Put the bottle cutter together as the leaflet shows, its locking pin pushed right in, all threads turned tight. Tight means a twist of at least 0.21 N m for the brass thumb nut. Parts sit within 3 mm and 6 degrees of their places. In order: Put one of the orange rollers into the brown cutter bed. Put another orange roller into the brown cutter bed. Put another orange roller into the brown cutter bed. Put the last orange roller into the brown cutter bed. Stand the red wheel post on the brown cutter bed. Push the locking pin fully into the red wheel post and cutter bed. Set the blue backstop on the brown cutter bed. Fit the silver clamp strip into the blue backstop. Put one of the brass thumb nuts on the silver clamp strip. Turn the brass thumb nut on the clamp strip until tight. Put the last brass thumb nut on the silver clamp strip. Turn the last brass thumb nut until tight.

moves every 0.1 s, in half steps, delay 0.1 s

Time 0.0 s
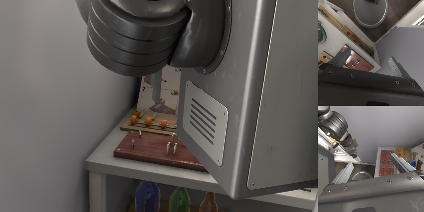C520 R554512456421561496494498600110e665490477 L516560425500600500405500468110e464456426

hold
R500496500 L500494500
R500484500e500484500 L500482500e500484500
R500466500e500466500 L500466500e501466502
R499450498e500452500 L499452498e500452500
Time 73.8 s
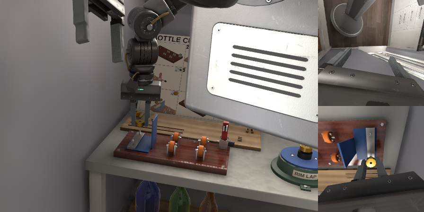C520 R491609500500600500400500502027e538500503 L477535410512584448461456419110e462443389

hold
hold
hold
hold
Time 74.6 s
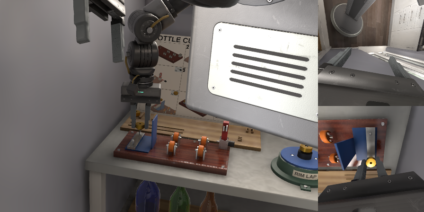C520 R492610500500600500400500502027e539500503 L477535410512584448461456419110e462443389

R500510500
R500510500
R500512500
R500512500
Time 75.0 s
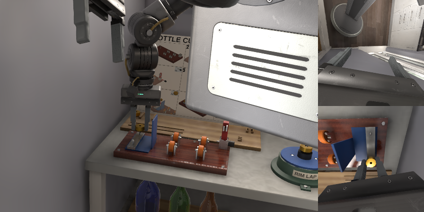C520 R492612500500600500400500503027e538502502 L477535410512584448461456419110e462443389

R502510499
hold
hold
R499500498500548500500
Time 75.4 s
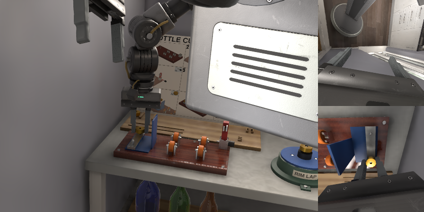C520 R492614500500600500400500503027e538503502 L477535410512584448461456419110e462443389

R499500498500598500500
R499500498500626500500
R499500498500630500500
R499500498500628500500
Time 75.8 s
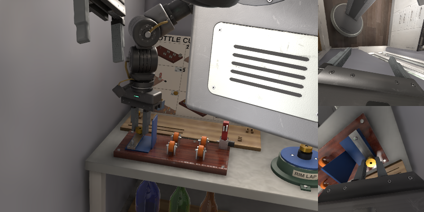C520 R492614500500600500429500571027e541508503 L477535410512584448461456419110e462443389

R498500499501628502500
R498500499501628502500
R498500499500628500500
R498500499500630500500
